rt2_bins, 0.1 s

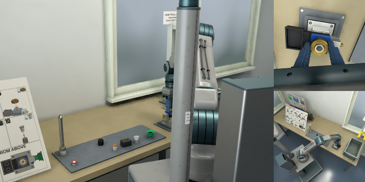R 617 -147 87, 0 0 -100, -56 83 0, 35. Base. Camera -665 463 610, 91 -30 -29, -31 -95 1

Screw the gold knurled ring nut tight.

0 128 128 128 128 128 86 196 128 128 128
